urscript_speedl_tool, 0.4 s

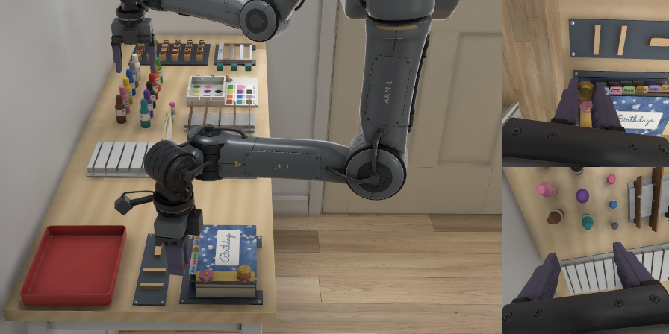R -288 690 1563, 0 100 0, 100 0 -1, 75. L -126 791 922, 1 100 0, 16 0 99, 22. Base. Camera 872, 0 54 84, 100 -1 0

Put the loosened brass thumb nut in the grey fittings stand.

speedl(in_tool([0.000, 0.000, 0.000, 0.00, 0.00, 0.00]), a=5) # right
rq_move(50) # right
speedl(in_tool([0.115, -0.039, 0.038, 0.01, 0.01, 2.13]), a=5) # left
rq_move(255) # left
set_base([0.000, 0.000, 0.000])
